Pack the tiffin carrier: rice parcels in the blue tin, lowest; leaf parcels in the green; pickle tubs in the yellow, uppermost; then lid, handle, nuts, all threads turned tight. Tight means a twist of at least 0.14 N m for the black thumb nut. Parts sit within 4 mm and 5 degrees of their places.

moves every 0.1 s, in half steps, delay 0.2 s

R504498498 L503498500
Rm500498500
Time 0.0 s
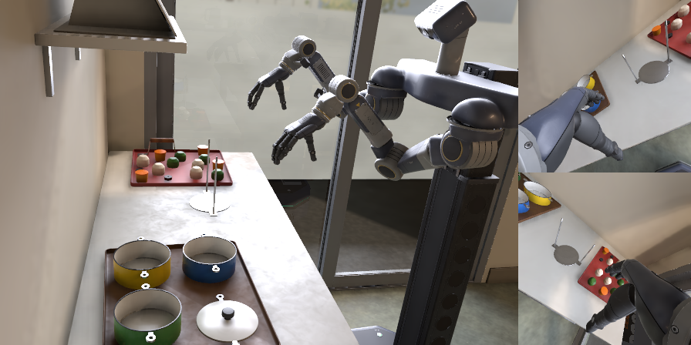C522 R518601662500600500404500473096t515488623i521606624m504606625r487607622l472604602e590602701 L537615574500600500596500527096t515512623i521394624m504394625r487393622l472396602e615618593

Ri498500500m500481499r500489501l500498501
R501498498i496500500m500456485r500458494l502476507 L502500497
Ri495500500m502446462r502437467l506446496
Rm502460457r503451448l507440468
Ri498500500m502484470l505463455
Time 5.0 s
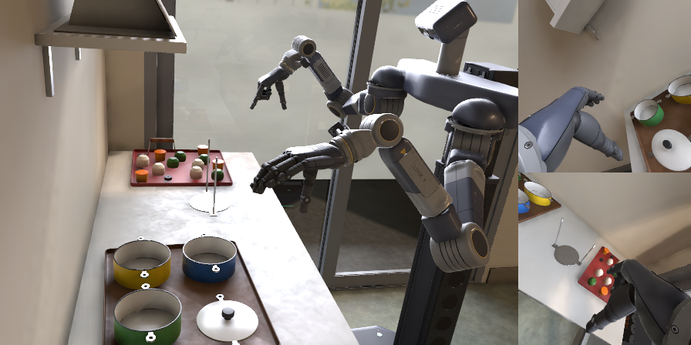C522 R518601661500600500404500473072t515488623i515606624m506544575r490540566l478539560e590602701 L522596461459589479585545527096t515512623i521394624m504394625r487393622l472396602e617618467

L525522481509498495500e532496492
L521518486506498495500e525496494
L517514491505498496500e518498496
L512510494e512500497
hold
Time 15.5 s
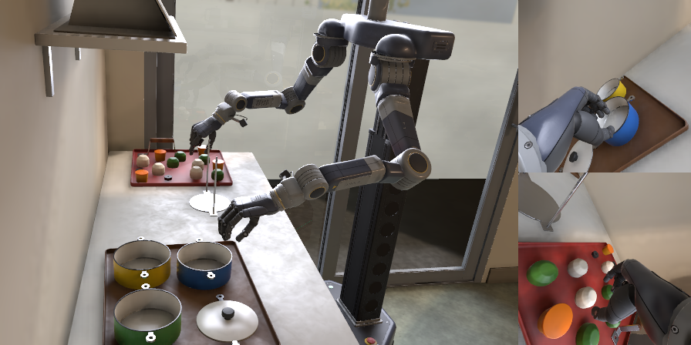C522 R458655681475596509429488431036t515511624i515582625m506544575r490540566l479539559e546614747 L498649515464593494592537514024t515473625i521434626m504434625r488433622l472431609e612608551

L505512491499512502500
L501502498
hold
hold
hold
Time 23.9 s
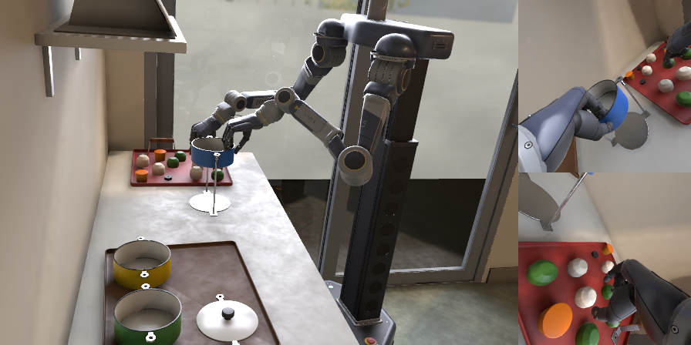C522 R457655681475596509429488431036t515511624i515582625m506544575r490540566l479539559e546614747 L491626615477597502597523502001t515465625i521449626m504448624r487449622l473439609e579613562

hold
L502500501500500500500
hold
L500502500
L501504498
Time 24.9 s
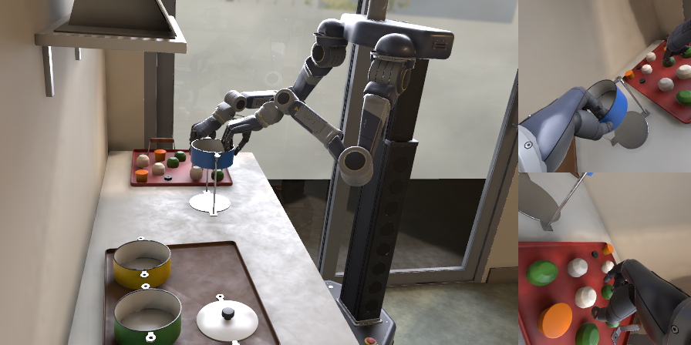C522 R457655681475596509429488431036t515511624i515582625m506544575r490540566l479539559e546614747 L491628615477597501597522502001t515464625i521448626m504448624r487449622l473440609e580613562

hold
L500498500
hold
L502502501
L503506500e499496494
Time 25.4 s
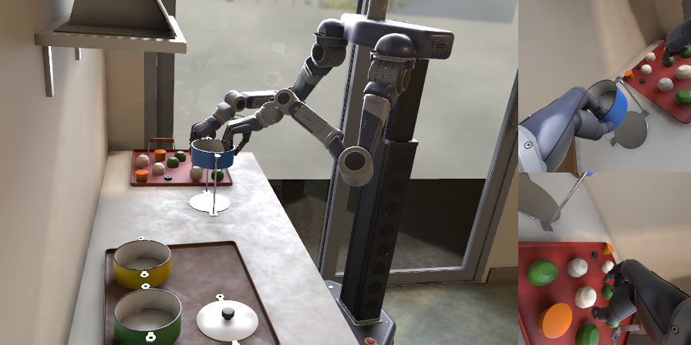C522 R457655681475596509429488431036t515511624i515582625m506544575r490540566l479539559e546614747 L491628615477597501597523502001t515464625i521448626m504448624r487449622l473440609e580614562

Le499496494
hold
L503498500500500500500
hold
hold
L503490500
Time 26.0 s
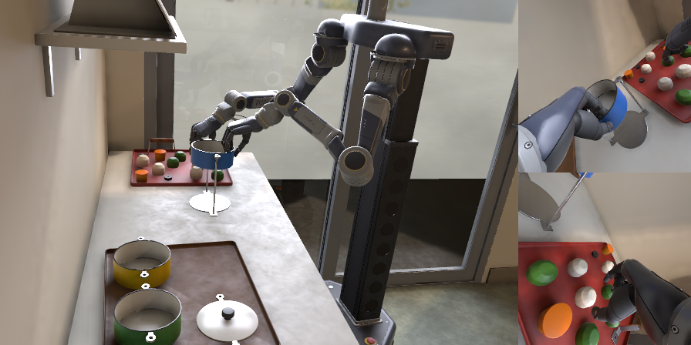C522 R457655681475596509429488431036t515511624i515582625m506544575r490540566l479539559e546614747 L491629615478597501597522502001t515464625i521448626m504448624r487449622l473440609e580613562

L503484500r501503498l500499500
L503484500
L503488500
Lr500502499
hold
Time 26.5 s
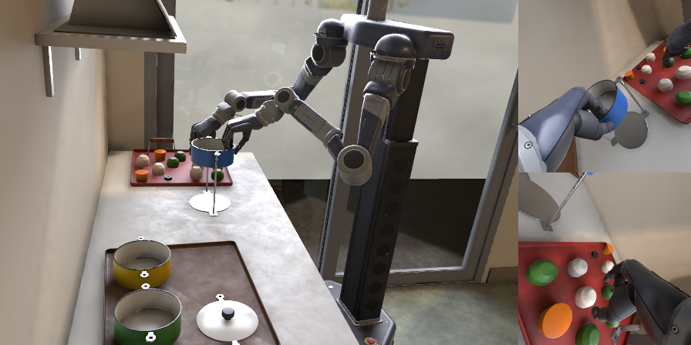C522 R457655681475596509429488431036t515511624i515582625m506544575r490540566l479539559e546614747 L491626615478597501597522502001t515464625i521448626m504448624r488449621l473439609e578613561

hold
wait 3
L501500498503502500500
hold
L502500497503502500500
L504502498
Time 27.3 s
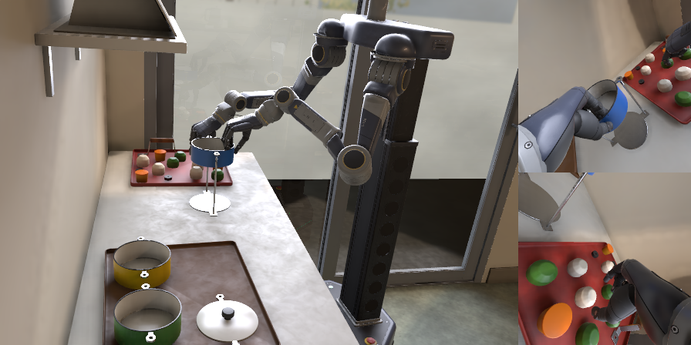C522 R457655681475596509429488431036t515511624i515582625m506544575r490540566l479539559e546614747 L491627615478598503598522502001t515464625i521448626m504448624r488448621l473439609e578612561

L504504498
L504502501
hold
L503498502t501484494l499500500
L502498504
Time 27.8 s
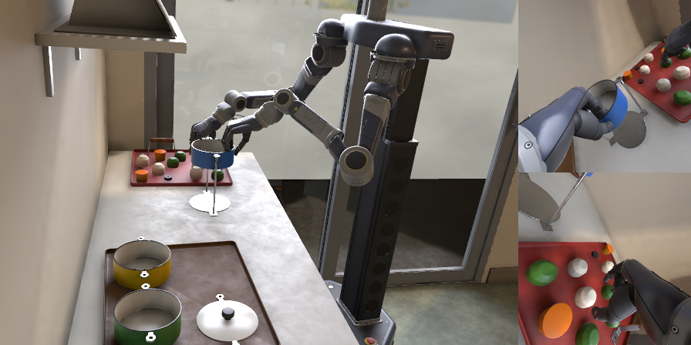C522 R457655681475596509429488431036t515511624i515582625m506544575r490540566l479539559e546614747 L491628615479598504598521501001t515464625i521448626m504448624r488448621l473439609e580613561

L500498503
L498498499
L500498497
L502498497
L505500496
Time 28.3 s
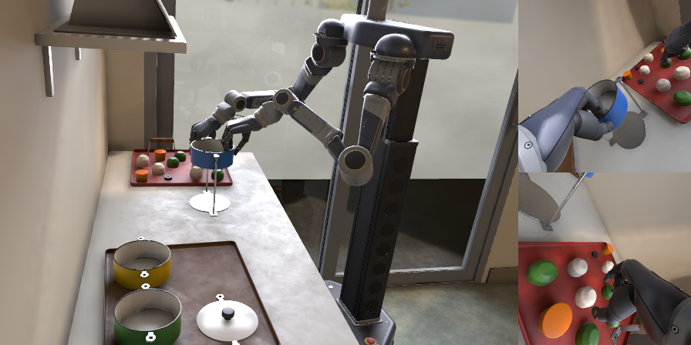C522 R457655681475596509429488431036t515511624i515582625m506544575r490540566l479539559e546614747 L491628615479598504598521501001t515464625i521448626m504448624r488448621l472439609e579613561

hold
L507498501
L506498502
L502502501
L500504500
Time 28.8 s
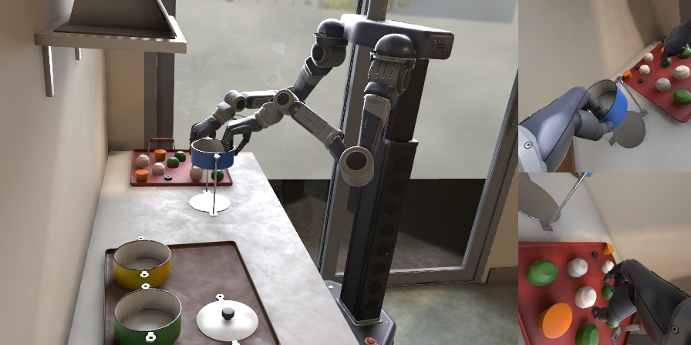C522 R457655681475596509429488431036t515511624i515582625m506544575r490540566l479539559e546614747 L491628615479598504598521501001t515464625i521448626m504448624r488448621l472439609e580613561

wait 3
Ll501500500
hold
hold
R501516498 L502514501
R498536499 L502532501l499499500
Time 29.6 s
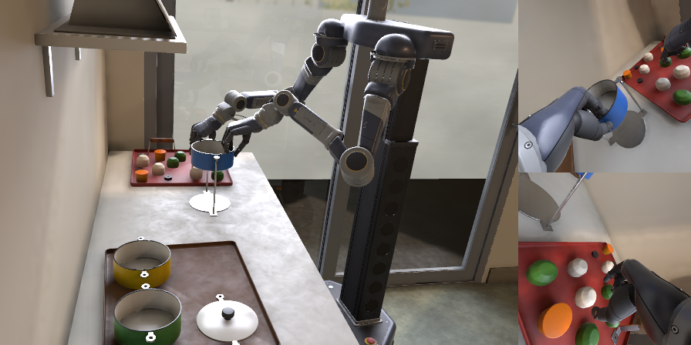C522 R457655681475596509429488431036t515511624i515582625m506544575r490540566l479539559e546614747 L491629615479598504598521501001t515464625i521448626m504448624r488448621l473439609e580613562

R500546497 L503550500
R501546498t500504500i500496500 L503562500e529518512
R503534500t500512500i500488500 L503572500e530518513
R503520500499500502500 L503574500e531518519
R502508501t500502500i500498500m500500499 L504574501e527518521
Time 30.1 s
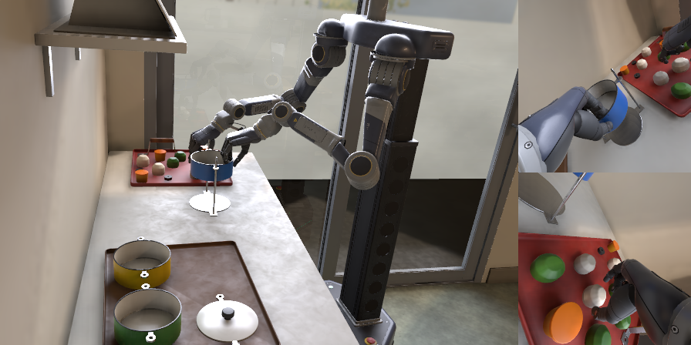C522 R457664681475596509429488431035t515512624i515581625m506544575r490540566l479539559e547616745 L491640615479598504598521501001t515464625i521448626m504448624r488448621l472438609e586617564

Rt501507499i501493499m500500498r500500498l500500499 L503570500499498502500e522516520
Rt501512497i501487497m500500497r500500497l500500497 L502558501
Rt501513498i501485497m500500497r500500497 L502542501
R503500500t501515498i501484497m500500497r500500497l501500497 L503528500
Rm500500497r500500497 L503516500t501488497i499504499r500502499
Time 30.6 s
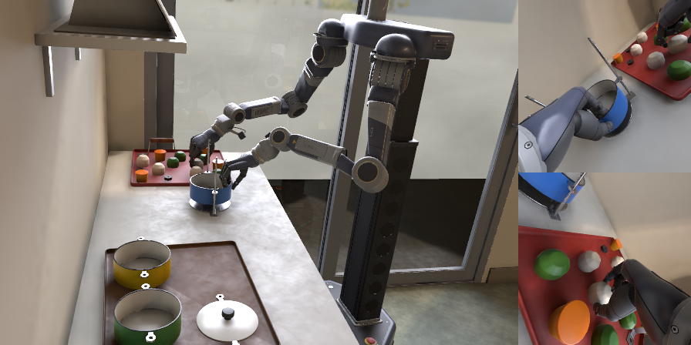C522 R457667681474596509429487431025t515519624i515574626m506544573r490540564l479539558e548617744 L491659615479598503598521502001t515464625i521448626m504448624r488448621l472437609e593622569

Rt502515497m500500497r500500497l501501498 L503506500t500496499i500501500r500501500
Rm500500497r500500497l500500498 L501502498500500500500t500501500i500499500m500499500r500499500l500499500
Lt500502500i500498500m500497500r500498500l500497500
Rm500500497r500501497l500500498 Lt500503499i500494501m500496500r500496500l500496500
Lt500503499i500492501m500495500r500495500l500495500
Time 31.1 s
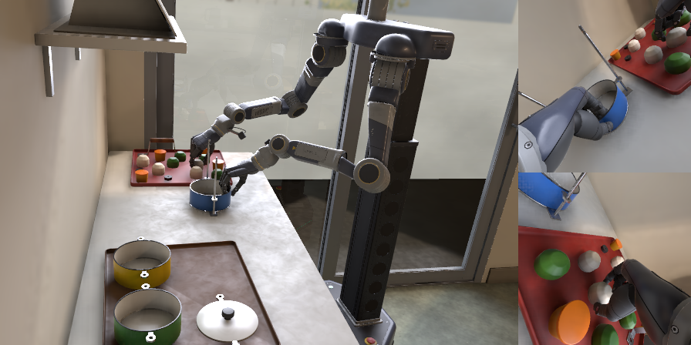C522 R457667681474596509429487431024t515520624i515574625m506544568r491540560l479540554e548617744 L491664615479598503598521502002t515465625i521447626m504448624r487448622l472437609e594623571

Rm500500497l500501499 Lt500510499i500483500m500489501r500492499l500490500
Rm500501498r499501499l500501499 Lt500508500i500485499r500491500l500494500
Lt500503500i500490499r500491500l500499500
Li500498499l500504500
Rm500500499r500502499l500501499 Lm500499500
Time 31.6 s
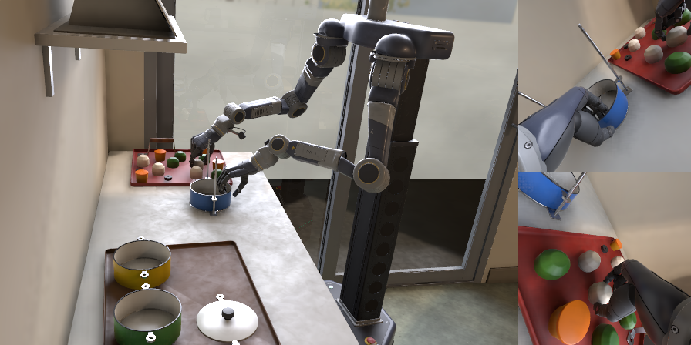C522 R457667681474596509429487431024t515520624i515574625m506544564r490541557l479540552e548617744 L491664615479598503598521502023t515474624i521435627m504436625r487438621l472427609e594623571

L503496500i500502499
L503480500
R502498501 L503462500
R503484500500504500500 L502438501
R505468496500510500500 L501416498e471480475
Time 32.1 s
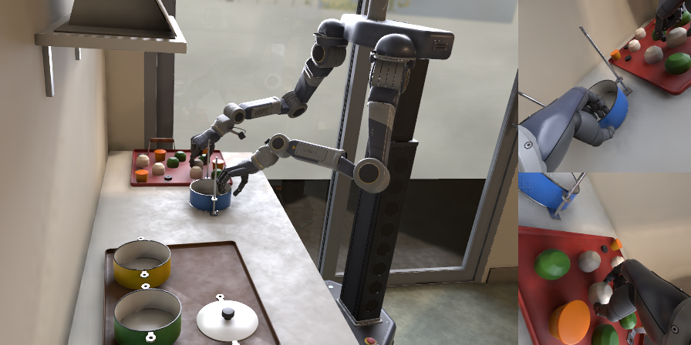C522 R457667681474596509429487431025t515520624i515574625m506545563r490543556l478542550e548617744 L491662615479598503598521502024t515473624i521434625m504434625r487433621l472431609e594622570

R510448487500518500500e502510484 L502402494500498500500e462474471
R520434478500526500500t499514498e501516473 L501396486500496500500e458470470
R533426467500534500500 L500398470501496498500
R544428456500538500500 L498404453501496498500
R552436446500538500500t501515497 L496418434500496500500
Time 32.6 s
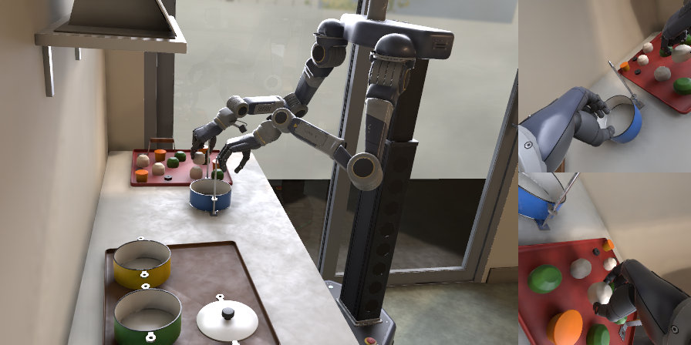C522 R459657679476596512420488441025t515519624i515574625m506545562r490543556l478542550e549619741 L491640613479598503598521504024t515473624i521434625m504434625r487433621l472431609e586617564

R554444440500538500500 L494432417500496500500e499460456
R556454434503540500500 L495448405501496498500e512462456
R557460430503540500500 L493464398501496498500e523470464
R558466426500538500500 L491480394500496500500e529478472
R557474423500538500500 L492490393500494500500e530482475
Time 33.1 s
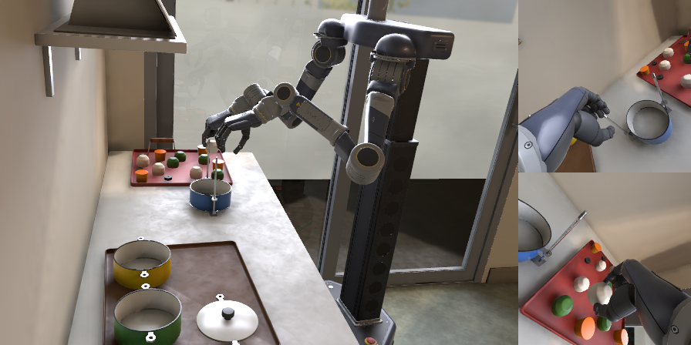C522 R472641664482596519404488474025t514519625i515573625m506545562r490543556l478542550e543623725 L489619594480598503598520507024t515473624i521434625m504434625r487433621l472431609e584607553

R554482420501538498500 L494498394e529484479
R547486420501536498500 L494504397500496500500
R534494430500530500500e512496393 L495508415498496499500
R523504444500524500500e556520402 L496508436
R519510456501520498500e561516415 L498506448500498500500
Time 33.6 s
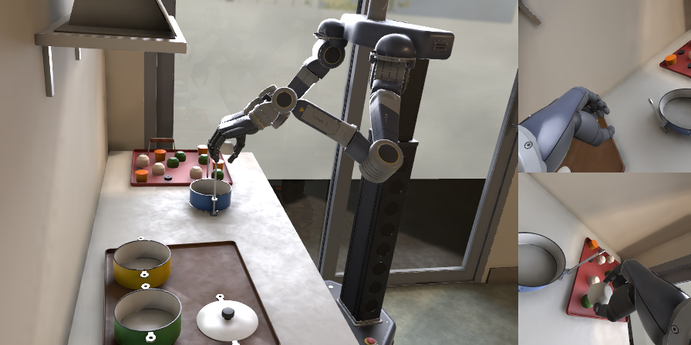C522 R487634643491596525401488509025t514519624i515573625m506545562r490543556l478542550e527617701 L486617565480598503597519511024t515473624i521434625m504434625r487433621l472431609e592602547

R513514454500522500500e546500422 L497508442500496500500
R497532442499528502500e521478420 L494514422500496500500
R480546434500534500500e498458418 L491522404500496500500
R463550446500534500500 L491528397500494500500
R457548467499530502500 L493530398
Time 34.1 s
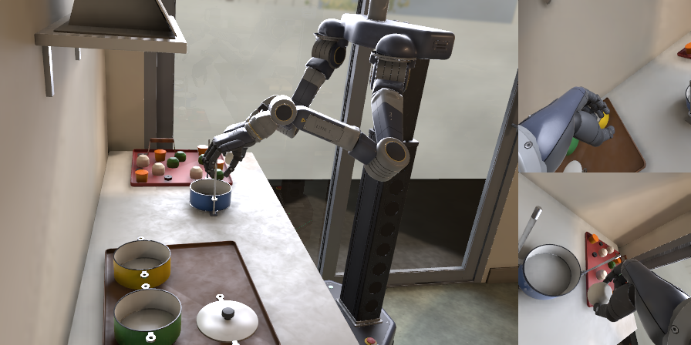C522 R490639628497596527406488533025t514519624i515573625m506545562r490543556l478542550e539618676 L485620545481598502597519514024t515473624i521434625m504434625r487433621l472431609e594600545

R464538485497522500500 L493530401498496499500
R474522495497514500500 L494530404498494499500e473478492
R488510503497508500500 L494532404499494502500e468476493
R498502503 L494534404499496502500
L495534412500496500500
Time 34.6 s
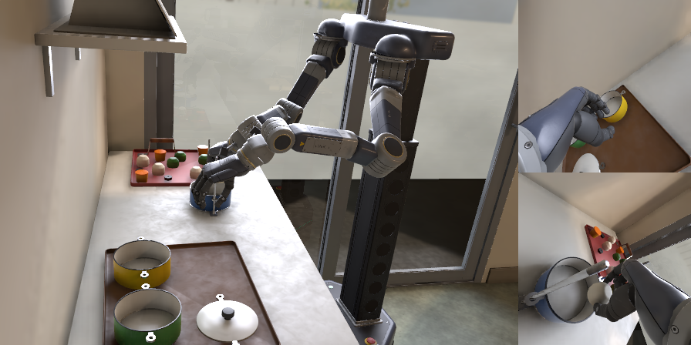C522 R481650618504596527417488555025t514519624i515573625m506545562r490543556l478542550e536606661 L482629516482598502597517518024t515473624i521434625m504434625r487433621l472431609e590596542

L495530425498496499500
L496524444
L497514465499498502500
L500504487
hold
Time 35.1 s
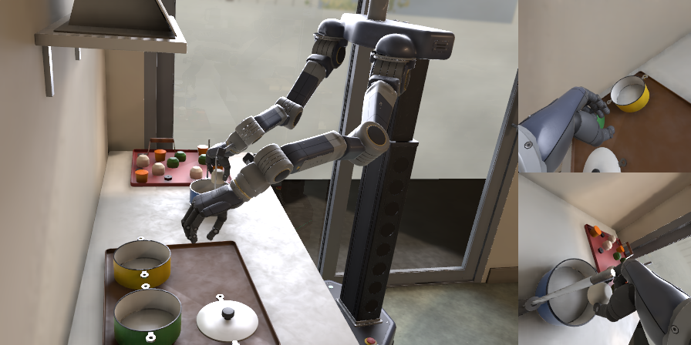C522 R480651618504596526418489556025t514519624i515573625m506545562r490543556l478542550e535605661 L480638493482598501596517521024t515473624i521434625m504434625r487433621l472431609e577589543

hold
hold
hold
hold
hold
R502498504 L502496507
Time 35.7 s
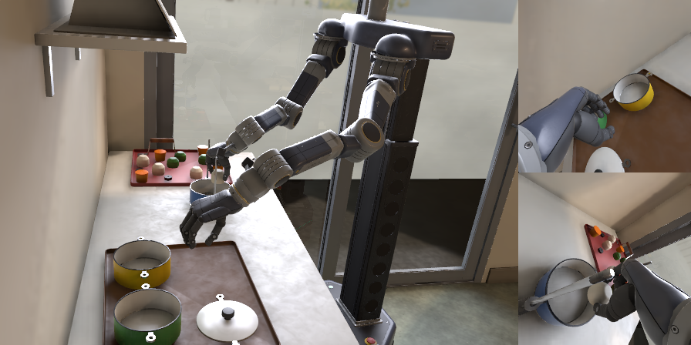C522 R480651618504596526418489556025t514519624i515573625m506545562r490543556l478542550e535605661 L480639491482598501596518522024t515473624i521434625m504434625r487433621l472431609e575588543

R502498507 L503496510
hold
hold
hold
R500510503502500501500
R499524504503498500500
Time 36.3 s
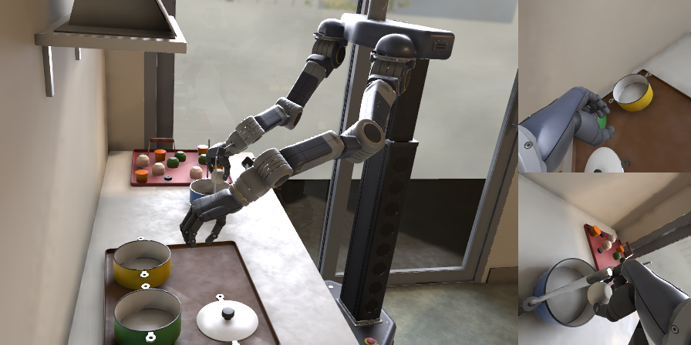C522 R481651619504596526418489556025t514519624i515573625m506545562r490543556l478542550e535606662 L480639492482598501596518522024t515473624i521434625m504434625r487433621l472431609e575588543

R502540504
R503548502500500500500
R502544504
R500534503
R502524504
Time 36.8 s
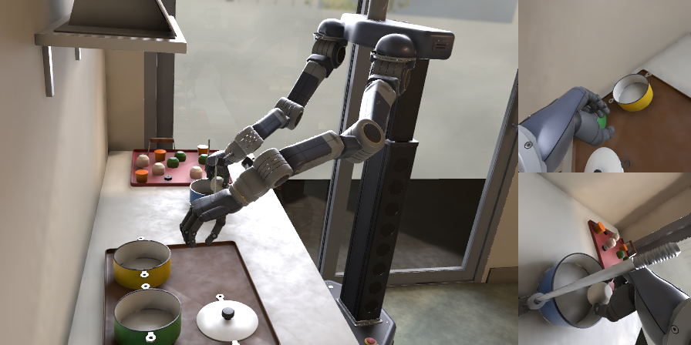C522 R480659619504596528418488556025t514519624i515573625m506545562r490543556l478542550e536605660 L480639492482598501596518522024t515473624i521434625m504434625r487433621l472431609e575588543

R503514502t501512498i502489498
R503508502t500504500i500496500
Rt500499500i500501500
R502500504t500498500i500502500
Rt500497500i500503500
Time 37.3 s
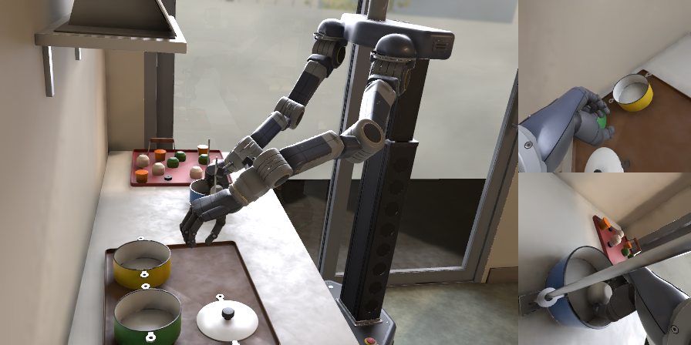C522 R480666619504596527418488556026t514518625i515574626m506545562r490543556l478542550e537604659 L480639492482598501596518522024t515473624i521434625m504434625r487433621l472431609e575588543

Rt500496500i500504500
Rt500495500i500506500m500499505r500498504l501498502
Rm500499506r500499504l500498505
Rt501498500m500501507r500498507l500499504
Rm500500506l500499505
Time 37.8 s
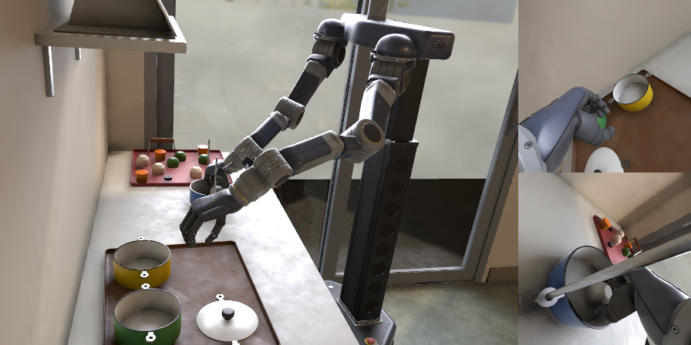C522 R480666619504596527418488556033t514513625i515579626m506544564r490542557l478541551e537605659 L480639492482598501596518522024t515473624i521434625m504434625r487433621l472431609e575588543

Rm500499505r500500503
Rr500500502l501500504
Rm500500502r500500502l501500502e491494498
Re483492502
Rr500500501
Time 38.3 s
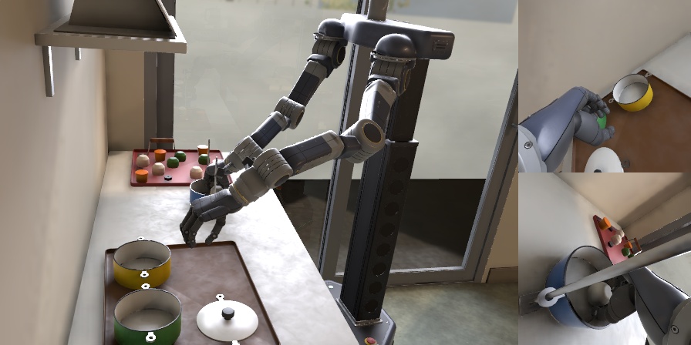C522 R480666619504596527418488556036t515511625i515582626m506543573r490541564l479539558e537605659 L480639492482598501596518522024t515473624i521434625m504434625r487433621l472431609e575588543

Re483488502
Re480484502
hold
hold
hold
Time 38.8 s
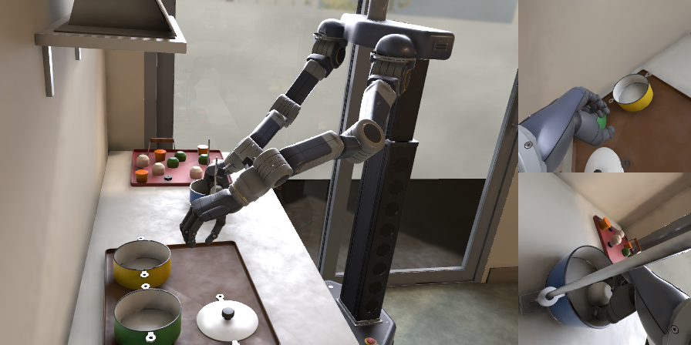C522 R480666619504596527418488556036t515511625i515582626m506544574r490541565l479539559e533603661 L480639492482598501596518522024t515473624i521434625m504434625r487433621l472431609e575588543

R503480502
R502458504
R500436503e480496512
R498416503e474488510
R486404502
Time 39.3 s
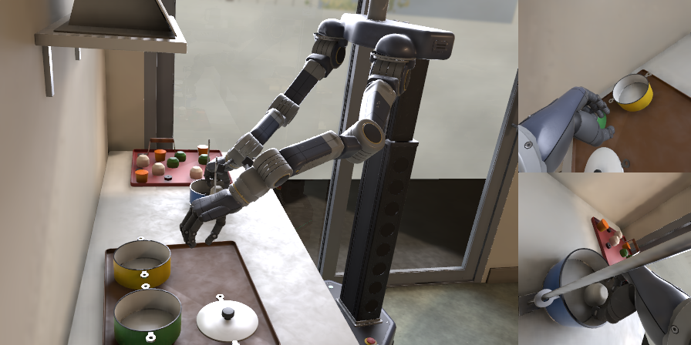C522 R480662619504596527418488556036t515511625i515582626m506544574r490541565l479539559e532603662 L480639492482598501596518522024t515473624i521434625m504434625r487433621l472431609e575588543

R469402501
R444416504
R421434507499500502500
R407454516492502507500
R402468525487502510500
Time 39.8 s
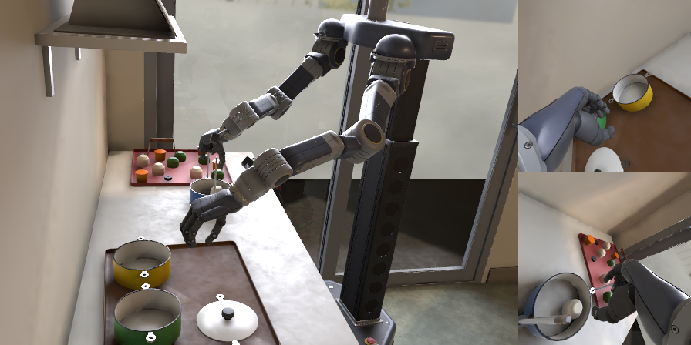C522 R473638619504596527418488556036t515511625i515582626m506544574r490541565l479539559e524596663 L480639492482598501596518522024t515473624i521434625m504434625r487433621l472431609e575589543

R401484537483502512500
R403496544483502512500
R407506552483502512500
R412514558482502514500
R416522566482502514500
